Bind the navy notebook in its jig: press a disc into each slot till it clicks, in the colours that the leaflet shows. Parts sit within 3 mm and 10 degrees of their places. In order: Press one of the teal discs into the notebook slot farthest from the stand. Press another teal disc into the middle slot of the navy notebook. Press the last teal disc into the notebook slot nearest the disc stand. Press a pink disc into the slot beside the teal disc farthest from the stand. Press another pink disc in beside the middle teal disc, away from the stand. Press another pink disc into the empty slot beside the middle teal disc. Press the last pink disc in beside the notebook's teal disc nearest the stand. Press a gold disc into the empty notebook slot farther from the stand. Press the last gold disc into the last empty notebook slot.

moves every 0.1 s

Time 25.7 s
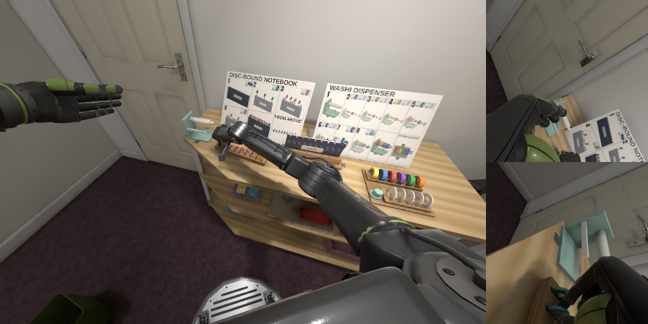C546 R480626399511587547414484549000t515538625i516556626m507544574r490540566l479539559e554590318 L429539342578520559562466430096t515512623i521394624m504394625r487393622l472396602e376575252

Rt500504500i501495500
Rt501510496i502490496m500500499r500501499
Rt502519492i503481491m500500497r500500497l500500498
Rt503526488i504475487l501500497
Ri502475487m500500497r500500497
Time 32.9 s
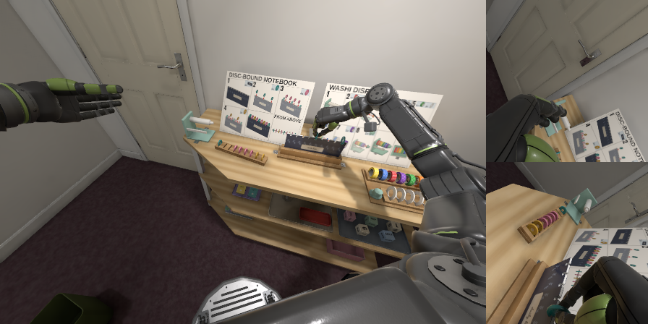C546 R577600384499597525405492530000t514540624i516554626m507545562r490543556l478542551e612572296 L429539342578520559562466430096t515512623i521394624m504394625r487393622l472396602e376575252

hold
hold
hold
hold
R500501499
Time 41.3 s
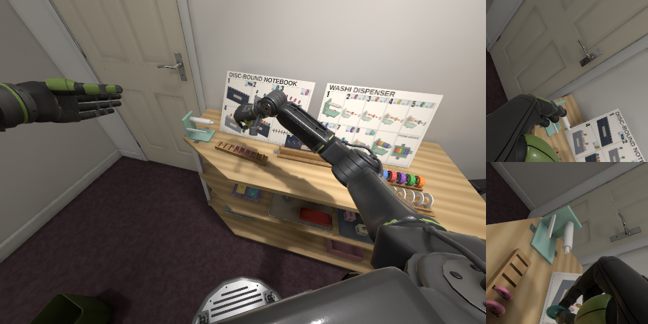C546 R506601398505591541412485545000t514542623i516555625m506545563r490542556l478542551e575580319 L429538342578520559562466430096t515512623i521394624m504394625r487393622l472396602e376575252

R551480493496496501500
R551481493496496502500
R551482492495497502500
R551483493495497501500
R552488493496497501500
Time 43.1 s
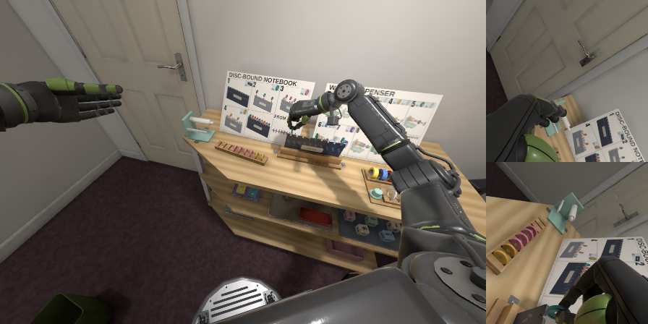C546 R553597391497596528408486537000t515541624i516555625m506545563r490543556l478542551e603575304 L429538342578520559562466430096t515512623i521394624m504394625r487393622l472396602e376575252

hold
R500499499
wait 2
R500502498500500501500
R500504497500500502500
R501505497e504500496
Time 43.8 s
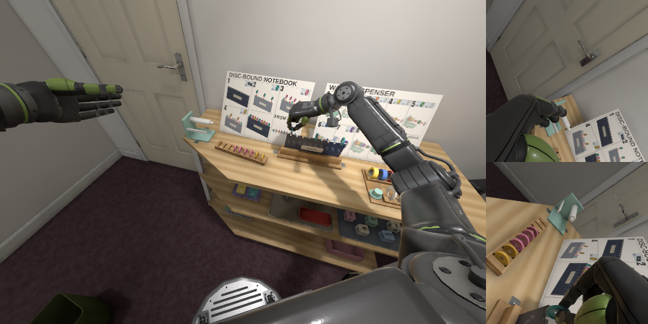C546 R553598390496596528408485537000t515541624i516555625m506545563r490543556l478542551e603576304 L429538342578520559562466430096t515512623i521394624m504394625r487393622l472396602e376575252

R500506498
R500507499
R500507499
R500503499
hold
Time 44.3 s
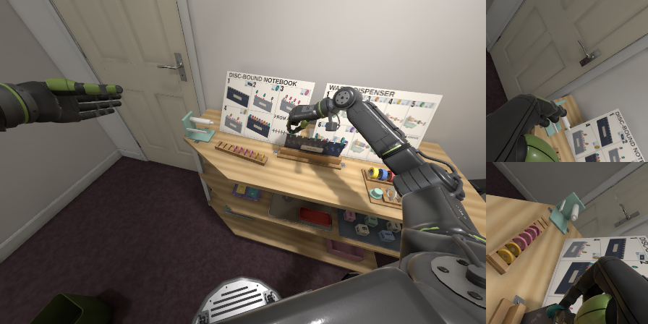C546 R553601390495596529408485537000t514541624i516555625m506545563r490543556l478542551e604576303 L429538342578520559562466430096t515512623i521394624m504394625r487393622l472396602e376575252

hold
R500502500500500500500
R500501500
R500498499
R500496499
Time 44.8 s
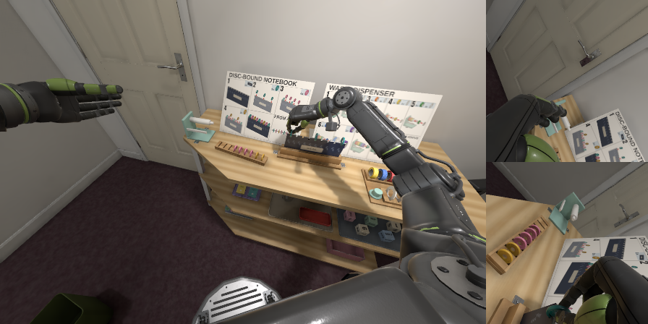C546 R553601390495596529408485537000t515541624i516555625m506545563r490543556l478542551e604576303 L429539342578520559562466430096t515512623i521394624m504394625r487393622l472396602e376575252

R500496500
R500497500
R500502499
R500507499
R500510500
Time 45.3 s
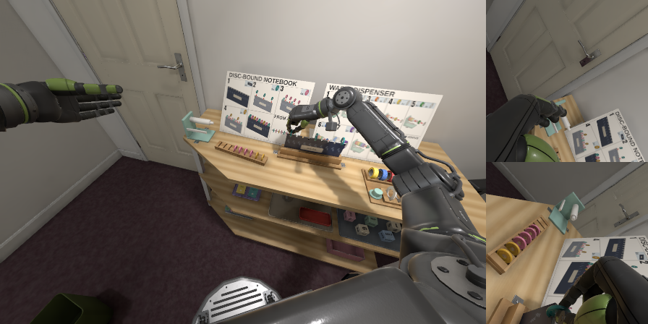C546 R553601391495596529408484537000t514542624i516555625m506545563r490543556l478542551e604577303 L429538342578520559562466430096t515512623i521394624m504394625r487393622l472396602e376575252

R500513500
R500513499
Rt504523489
hold
hold
R500502499
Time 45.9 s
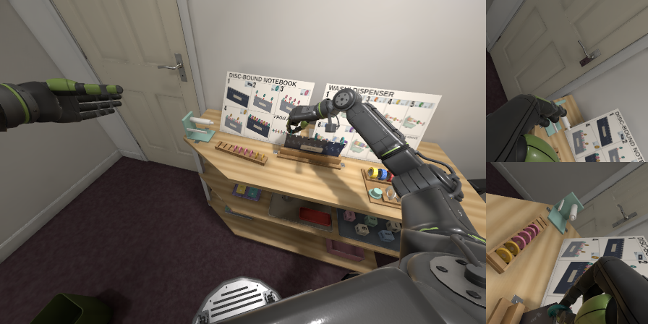C546 R553602391495595530409483537000t513542623i516555625m506545563r490543556l478542551e604577303 L429538342578520559562466430096t515512623i521394624m504394625r487393622l472396602e376575253

R500493499
R499493500
R499494499
hold
hold
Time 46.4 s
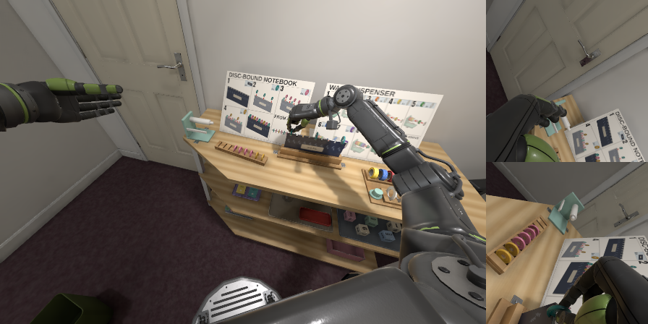C546 R553600390495596528408485537000t514542623i516555625m506545563r490543556l478542551e604576303 L429538342578520559562466430096t515512623i521394624m504394625r487393622l472396602e376575252

hold
hold
R499501499
R499503499t503518493i503482492
Rt501506498i501494498
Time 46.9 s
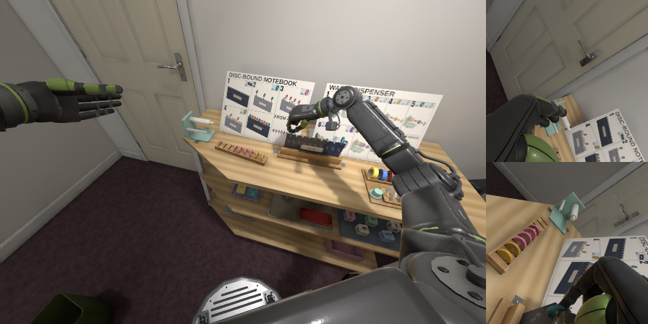C546 R553601391495596528408485537000t514541624i516555625m506545563r490543556l478542551e604576303 L429538342578520559562466430096t515512623i521394624m504394625r487393622l472396602e376575252

R500500499t500499500i500501500
Rt500497500i499503500
Rt500497500i499504500
Ri500503500
Ri500501500
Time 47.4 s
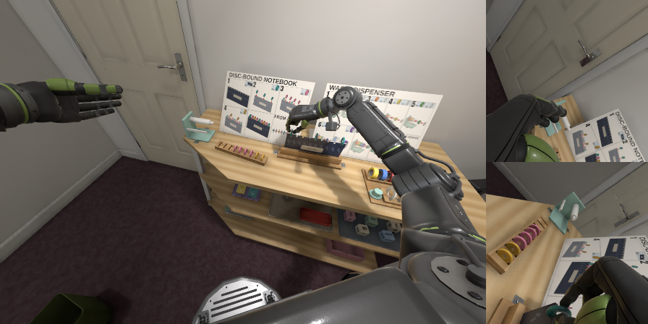C546 R553601391495596528408485537000t513537624i516559625m506545563r490543556l478542551e604577303 L429539342578520559562466430096t515512623i521394624m504394625r487393622l472396602e376575252

Rt501497500m500500502r500499502l500499501
Rt501497500i500501500m500498507r500500504l500498505
Rt501497500m500499505r500499504l500498504
R500497499m500499507r500498506l501499506
R500487499m500500505r500499504
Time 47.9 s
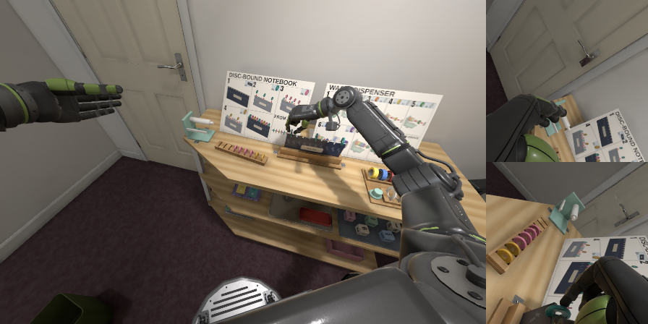C546 R553601391495596528408485537003t514534624i516560625m506543570r490541562l478539556e604576303 L429538342578520559562466430096t515512623i521394624m504394625r487393622l472396602e376575252

R497477499501501500500m500500505l501500504
R485477496502502499500t501499500r500500502l500500502
R471483493503503498500
R460493492505505498500
R455503491506506498500r500499501
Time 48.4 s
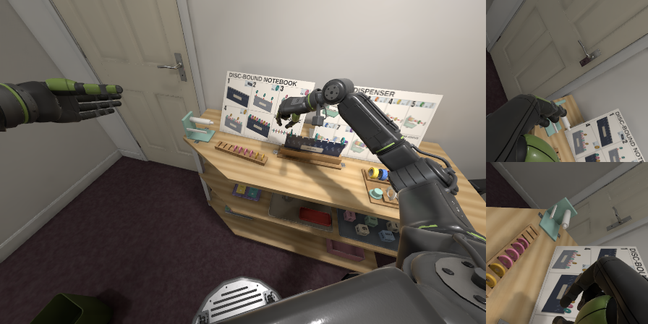C546 R540593389500594534410485541004t515533624i516560625m506544574r490541565l478539559e602575305 L429538342578520559562466430096t515512623i521394624m504394625r487393622l472396602e376575252

R456515491505505498500r500499501
R459523492505504498500
R463529492505504498500r500500501
R466532493505504498500
R467533493504504498500
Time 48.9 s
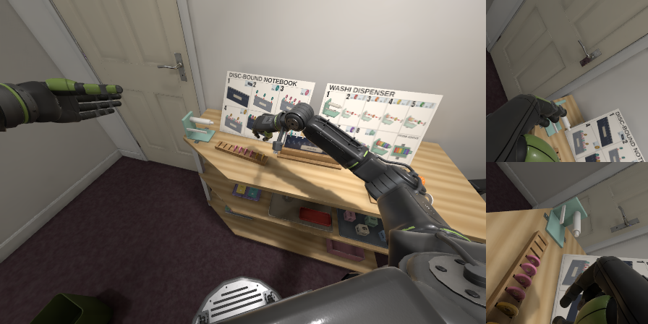C546 R519608385507590542413485548004t515533624i516560625m506544574r490540566l479540559e594584308 L429539342578520559562466430096t515512623i521394624m504394625r487393622l472396602e376575252

R469532493504503498500
R478527495503502499500
R488521497502502499500
R496511499
R499503499
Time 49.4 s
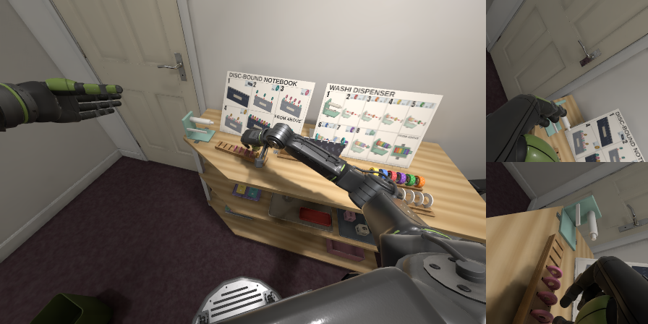C546 R511619384511589545415485550004t515533624i516560625m506544574r490540566l479540559e587592307 L429538342578520559562466430096t515512623i521394624m504394625r487393622l472396602e376575252

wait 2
R501499499
hold
R502499500
R502499500
hold
R501499499
hold
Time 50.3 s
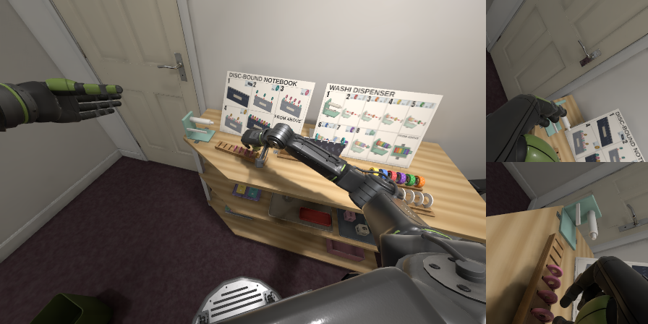C546 R511619384511589545415485550004t515533624i516560625m506544574r490540566l479540559e587592307 L429539342578520559562466430096t515512623i521394624m504394625r487393622l472396602e376575252

hold
R501505500
R501512501e500501499
R500514501
R500511500
R500507499
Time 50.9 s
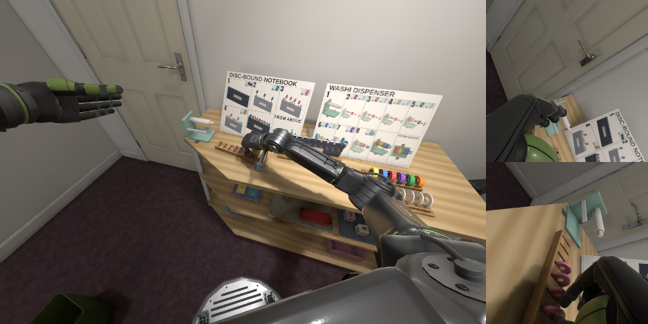C546 R511625385511589545415485550004t515533624i516560625m506544574r490540566l479540559e587593306 L429539342578520559562466430096t515512623i521394624m504394625r487393622l472396602e376575252

R501502499
hold
Rt500503501i500496501
hold
Rt499504500i500495500
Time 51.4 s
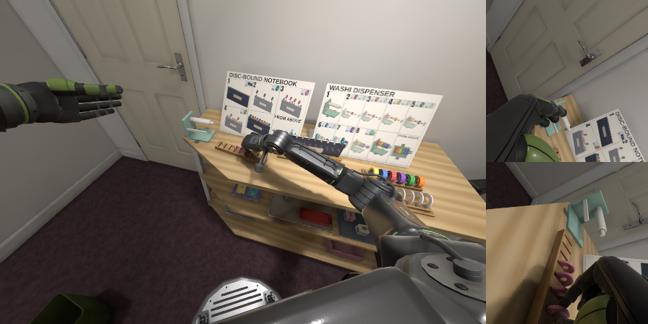C546 R511626385511589545415485550001t515535625i516558626m506544574r490540566l479540559e587594306 L429539342578520559562466430096t515512623i521394624m504394625r487393622l472396602e376575252

Rt500505500i501492499
Rt500505500
Rt500501500i500496500
Rt501509496i502490496m500500499r500500499
Rt502519492i503481491m500500497r500500497l500500498
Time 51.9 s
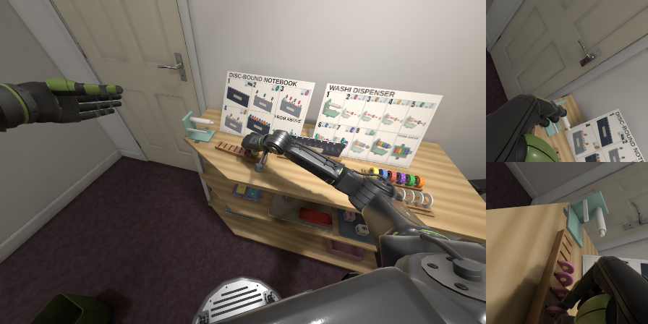C546 R511626385511589545415485550000t515537625i516553626m506544574r490540566l479540559e587594306 L429539342578520559562466430096t515512623i521394624m504394625r487393622l472396602e376575252

Rt504527488i505477488l501500497
Rt503526488m500500497r500500497
Rt502526489i500475487m500500497r500500497l501501498
Rm500500497l500500498
Rt506524490m500500497r500500497l500500498
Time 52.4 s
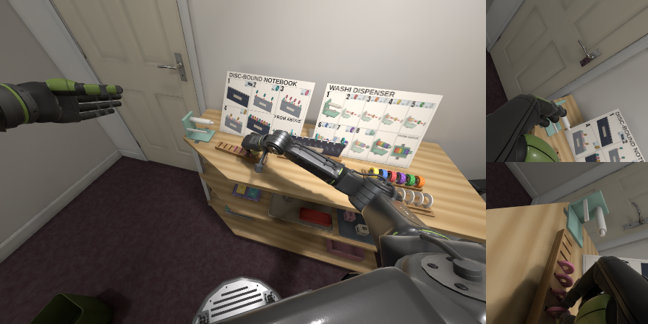C546 R511626385511589545415485550000t513540624i516553626m506544569r491540561l479540555e587594306 L429539342578520559562466430096t515512623i521394624m504394625r487393622l472396602e376575252

R500495499m500500497r500500497l500500498
R500487499
R502477499m500500497r499501497l500501498
R506466499500499500500
R514459498499499501500
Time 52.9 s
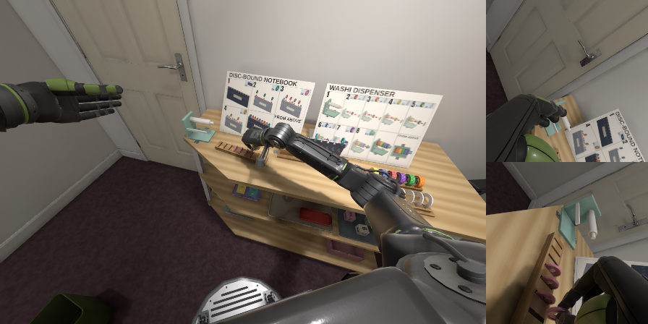C546 R512617384510589545414485549000t513540624i516553626m507544565r490541557l479541552e588590308 L429539342578520559562466430096t515512623i521394624m504394625r487393622l472396602e376575252

R527459498498499501500m500501498r500501499l500501499
R536463497497498501500
R540465497497497501500
R543468497497497501500t507525489r500501499l500500499
R545473496497497501500
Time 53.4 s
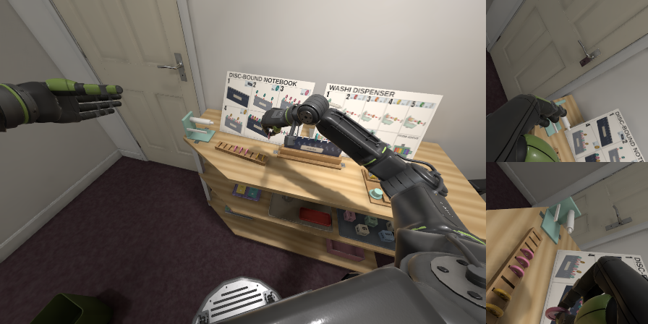C546 R531597383507591541413485547000t513540624i516553626m507545563r490542556l478542551e602578304 L429539342578520559562466430096t515512623i521394624m504394625r487393622l472396602e376575252

R547479496497498500500
R550486496496497500500
R551491497496497501500
R552495497496497502500
R552499496496497501500
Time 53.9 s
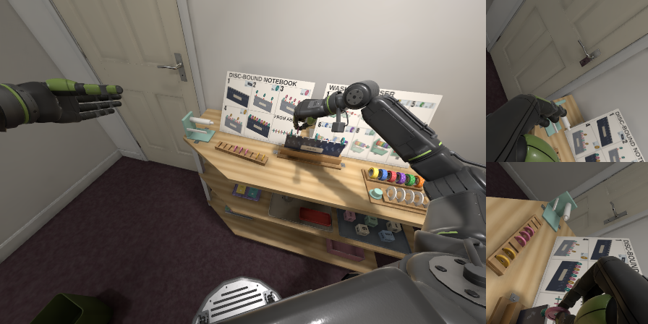C546 R558590381503593536411486543000t514540624i516553626m507545563r490542556l478542551e614570294 L429539342578520559562466430096t515512623i521394624m504394625r487393622l472396602e376575252

R552499496496497501500
R552499496496497501500
R552499496497497501500
R549500496497497500500
R543503496497497500500
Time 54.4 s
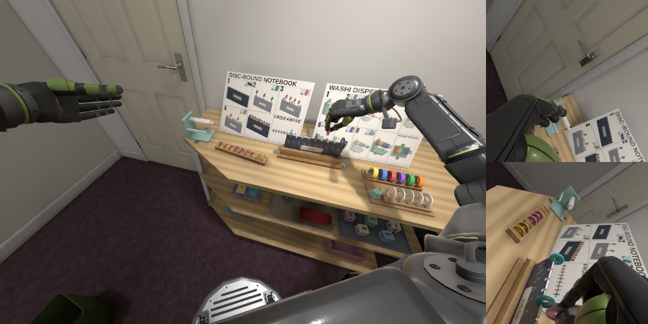C546 R586591379499596530409487538000t514540624i516553626m507545563r490542556l478542551e620566287 L429539342578520559562466430096t515512623i521394624m504394625r487393622l472396602e376575252

R533507497497498500500
R518514498
R505515499t508525489i505475488r500501500
R500508499
R499501499
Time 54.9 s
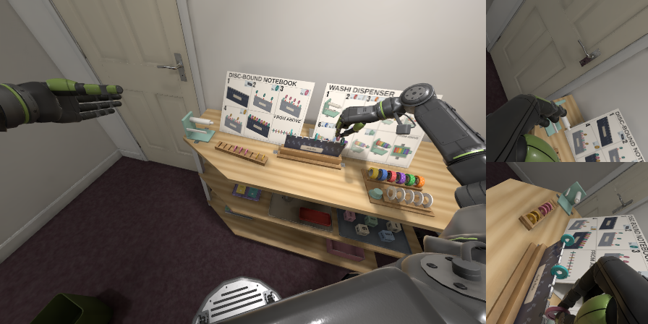C546 R596597378498596527408488537000t514540624i516553626m507545563r490543556l478542551e620567287 L429539342578520559562466430096t515512623i521394624m504394625r487393622l472396602e376575252

hold
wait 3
R498498499
hold
R498498499
hold
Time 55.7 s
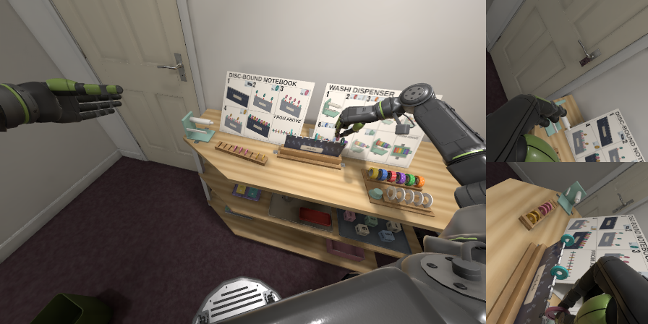C546 R595597378498596527408488537000t514540624i516553626m507545563r490543556l478542551e620567287 L429539342578520559562466430096t515512623i521394624m504394625r487393622l472396602e376575252

hold
R499500498501503501500
R498502498501505502500e506494492
R499504498
R499506499500501501500
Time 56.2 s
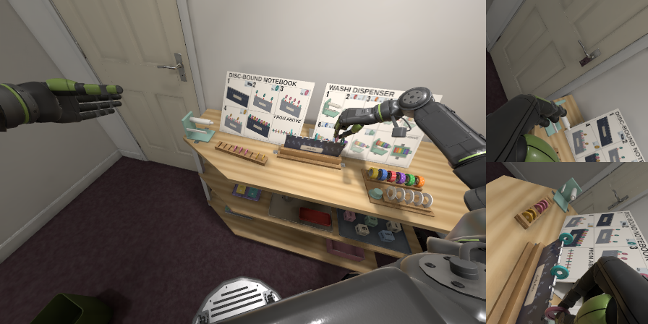C546 R595598378498596528410486541000t514540624i516553626m507545563r490543556l478542551e621566284 L429539342578520559562466430096t515512623i521394624m504394625r487393622l472396602e376575252

R499508499
R499508499
hold
hold
R499500499t509525489
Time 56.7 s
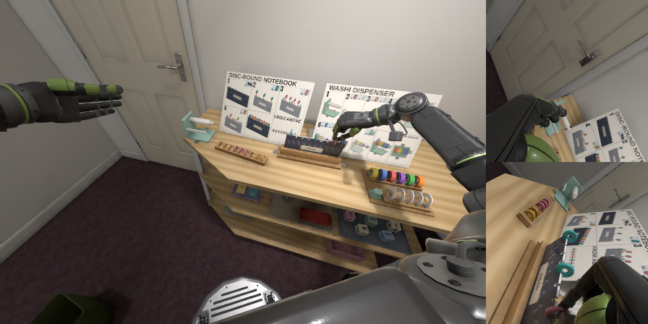C546 R595601378497596528410486541000t514540624i516553626m507545563r490543556l478542551e621566284 L429539342578520559562466430096t515512623i521394624m504394625r487393622l472396602e376575252

hold
hold
R500497499501500501500
R500495499
R500495499500500501500
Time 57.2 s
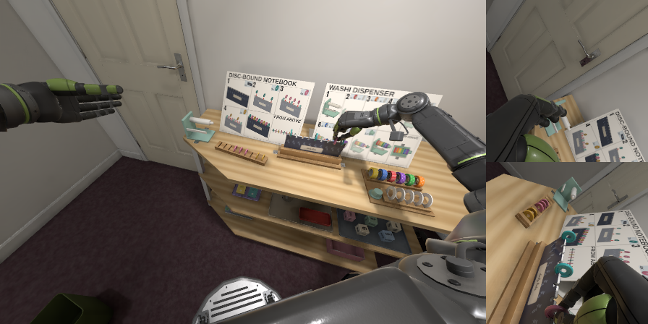C546 R595601378497596528410485541000t516539624i516553626m507545563r490543556l478542551e621566284 L429539342578520559562466430096t515512623i521394624m504394625r487393622l472396602e376575252

R500497499
R500502500
R500507500
R500510499
R500512499500500500500
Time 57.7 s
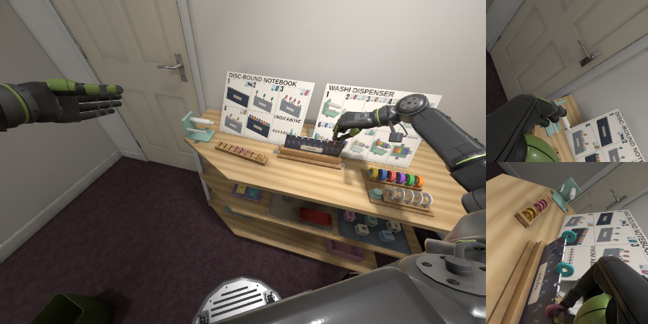C546 R595602379496596529410483541000t515540624i516553626m507545563r490543556l478542551e622567285 L429539342578520559562466430096t515512623i521394624m504394625r487393622l472396602e376575253

R500512499
R500512500
Rt502524490i505473487
hold
R500510500
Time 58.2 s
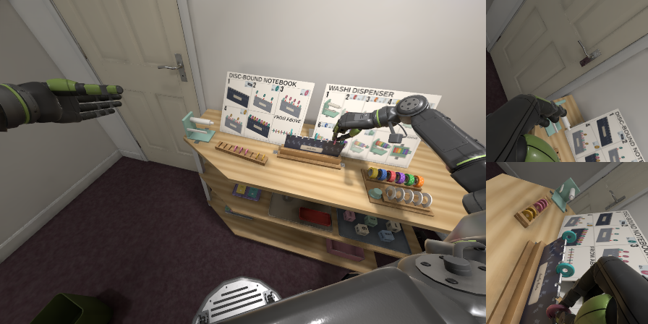C546 R595602379496595530411483541000t514541624i517554626m507545563r490543556l478542551e622567284 L429539342578520559562466430096t515512623i521394624m504394625r487393622l472396602e376575253

R500502500
R500493500
R500492500
Rt506524489
hold
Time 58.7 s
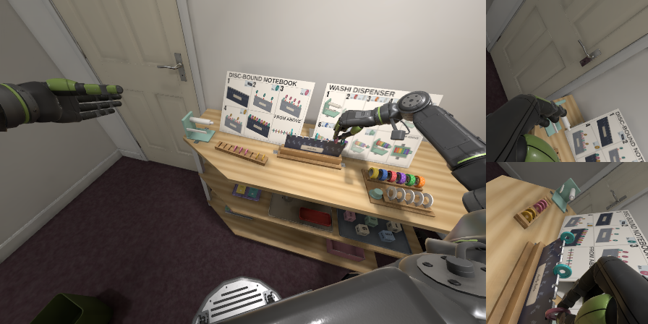C546 R595600378496596528410484541000t513540624i517553626m507545563r490543556l478542551e621566284 L429539342578520559562466430096t515512623i521394624m504394625r487393622l472396602e376575252

hold
hold
hold
R499494499
R499490499
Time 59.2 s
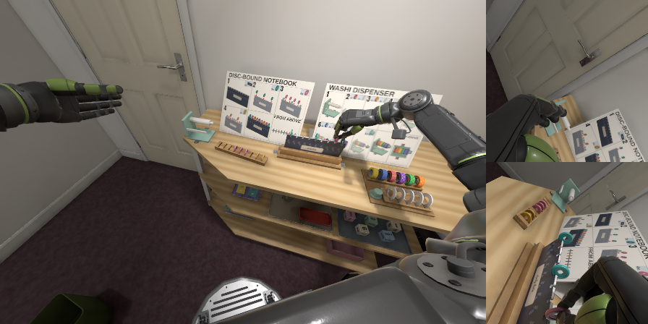C546 R595598378496596528410484541000t513540624i517553626m507545563r490543556l478542551e621566284 L429539342578520559562466430096t515512623i521394624m504394625r487393622l472396602e376575252

hold
hold
hold
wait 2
R499499499500504500500
R499499499500507500500
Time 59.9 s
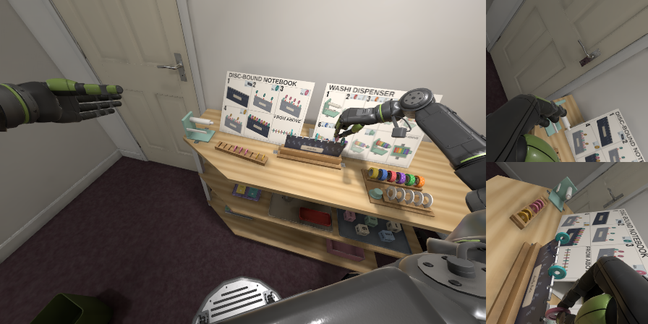C546 R595598378497596528412484545000t513540624i517553626m507545563r490543556l478542551e622566284 L429539342578520559562466430096t515512623i521394624m504394625r487393622l472396602e376575252

R499500499500507500500
R499501499500505500500
R499503499500503500500
R499505499
R499506499
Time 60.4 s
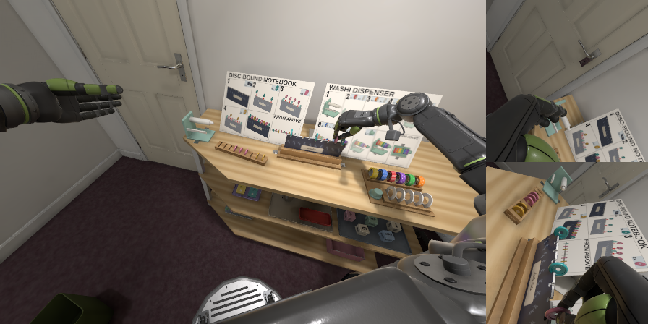C546 R595600379499596528415484551000t513540624i517553626m507545563r490543556l478542551e623565281 L429539342578520559562466430096t515512623i521394624m504394625r487393622l472396602e376575252

R500506499
R499503499t507524489i504474488
hold
hold
hold
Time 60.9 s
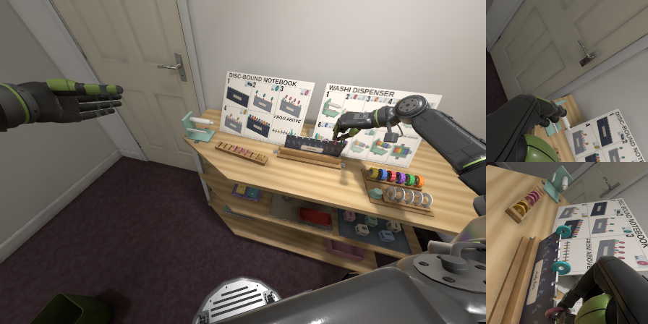C546 R595601379499596529415484550000t513541624i517553626m507545563r490543556l478542551e623565281 L429539342578520559562466430096t515512623i521394624m504394625r487393622l472396602e376575252

R500498499500500502500
R501495499501500504500
R502495499
hold
R500501498
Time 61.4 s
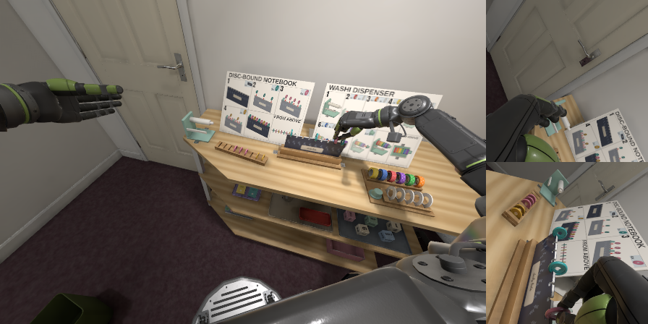C546 R596601379495595529416480550000t513541624i517553626m507545563r490543556l478542551e623565281 L429539342578520559562466430096t515512623i521394624m504394625r487393622l472396602e376575252

R500504499t508524489
hold
hold
hold
R501500498500500501500
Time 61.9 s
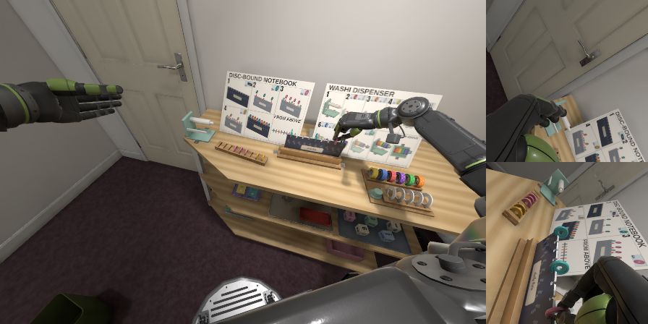C546 R596601379495595530416480550000t513541624i517554626m507545563r490543556l478542551e623565281 L429539342578520559562466430096t515512623i521394624m504394625r487393622l472396602e376575252

R501499498500500502500
R501502499
R500506499
R500509499
R500512499
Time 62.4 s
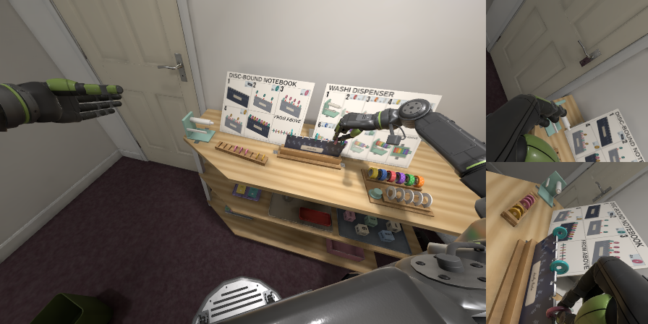C546 R596602379493595531416478550000t513541623i517554626m507545563r490543556l478542551e624566281 L429539342578520559562466430096t515512623i521394624m504394625r487393622l472396602e376575253

hold
R500512500
hold
Rt505522490i505472486
R500510499
R500501499
R500492499
R500491500
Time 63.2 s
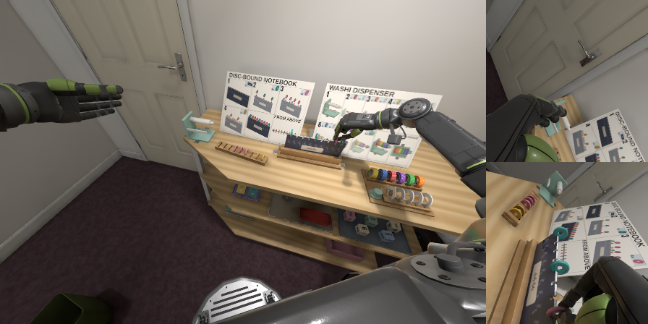C546 R596601378494595529416479550000t512541623i516554626m507545563r490543556l478542551e624565280 L429539342578520559562466430096t515512623i521394624m504394625r487393622l472396602e376575252

hold
hold
hold
hold
hold
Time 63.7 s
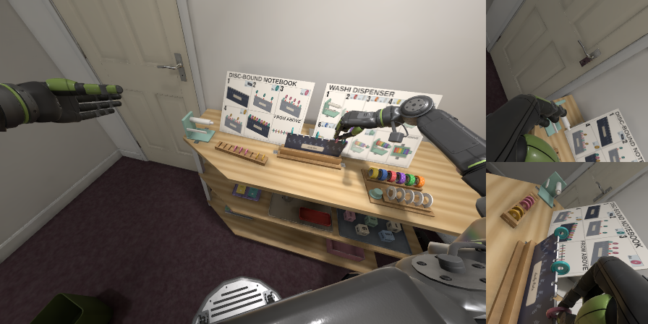C546 R596600378494595529416479550000t512541623i516554626m507545563r490543556l478542551e623565280 L429539342578520559562466430096t515512623i521394624m504394625r487393622l472396602e376575252

R500501499
R500503499t504518493i504479491
R499503499t501506498i501493498
R498502499t500499500i500501500
R497501500t500497500i500503500
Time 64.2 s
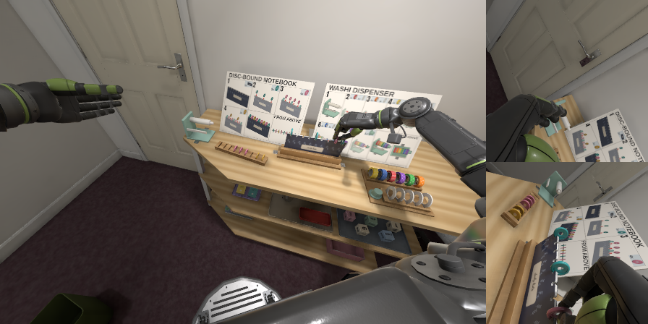C546 R596601379494595530416479550000t512540624i516555627m507545563r490543556l478542551e623565281 L429539342578520559562466430096t515512623i521394624m504394625r487393622l472396602e376575252

R496498500t501495500i500505500
R496485500t502493500i499507499m500499505r500498503l500499504
R494474500t503493500i499505499m500499504r500498506l500499503
R479475500502500499500t503494500i499502499m500499508r500499504l501498506
R461485501503500498500t502499501i500501500r500499502l501500503
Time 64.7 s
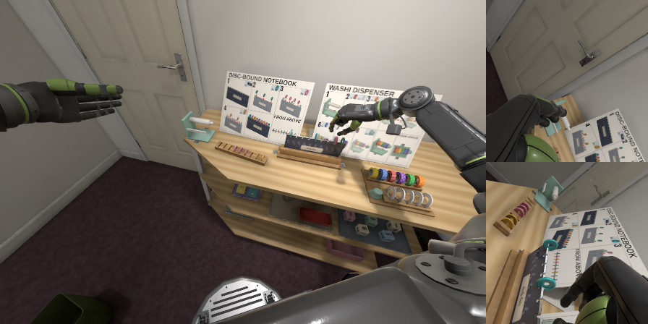C546 R589593379495595531416479550007t515530624i515561625m507543569r490541561l478540555e623565282 L429539342578520559562466430096t515512623i521394624m504394625r487393622l472396602e375575252

R450493503503500497500m500501504r500500502l500500503
R447497504503501497500t500502500m500500502l500500502e491507514
R445499503503501497500t500502500m500500502r500500502e489508516
R445498503503500498500r500500502e485510520
R445499503503500498500m500500502r500500502l500500501
